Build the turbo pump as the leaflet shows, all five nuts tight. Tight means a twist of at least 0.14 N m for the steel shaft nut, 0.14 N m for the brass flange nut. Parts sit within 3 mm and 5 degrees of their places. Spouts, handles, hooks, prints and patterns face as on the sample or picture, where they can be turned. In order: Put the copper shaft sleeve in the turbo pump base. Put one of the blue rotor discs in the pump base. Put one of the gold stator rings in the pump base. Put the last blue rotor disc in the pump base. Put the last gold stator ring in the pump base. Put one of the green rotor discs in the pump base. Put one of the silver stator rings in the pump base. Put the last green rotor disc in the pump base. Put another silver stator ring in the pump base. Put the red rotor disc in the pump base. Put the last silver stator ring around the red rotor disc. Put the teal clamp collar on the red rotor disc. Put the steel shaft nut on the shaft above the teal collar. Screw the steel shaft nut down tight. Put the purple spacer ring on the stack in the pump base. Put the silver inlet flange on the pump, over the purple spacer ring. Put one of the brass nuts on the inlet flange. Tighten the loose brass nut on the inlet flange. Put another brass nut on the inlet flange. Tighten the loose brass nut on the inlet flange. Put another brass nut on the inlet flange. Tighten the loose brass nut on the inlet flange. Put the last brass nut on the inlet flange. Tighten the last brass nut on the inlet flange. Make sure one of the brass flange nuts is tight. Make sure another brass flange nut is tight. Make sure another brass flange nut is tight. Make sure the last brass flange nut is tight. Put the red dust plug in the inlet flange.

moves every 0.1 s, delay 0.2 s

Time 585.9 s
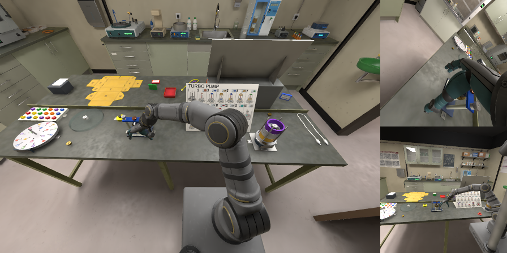C550 R435634346498600501400498505081t513485601i518594602m503594603e526561305 E500550

R463505491500499501500
hold
R493500499
hold
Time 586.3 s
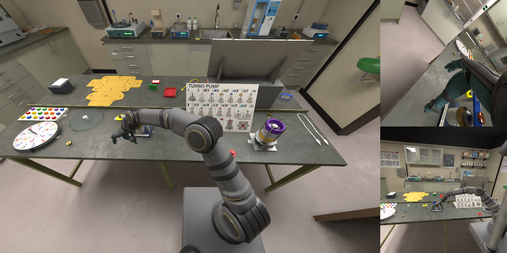C550 R418637342497600500400497502081t513485601i518594602m503594603e512570306 E500550

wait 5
R502499500
hold
hold
hold
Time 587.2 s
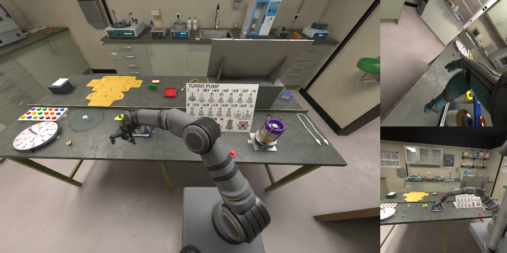C550 R417637342497600500400497502081t513485601i518594602m503594603e511571306 E500550

R501499501
B500502500
B500505500
B500509500
B500514500
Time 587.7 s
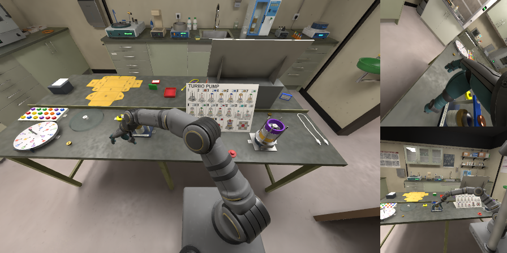C550 R417637342497600500400497502081t513485601i518594602m503594603e511571306 E500550

B500518500
B500522500
B500525500
R501499500 B500529500
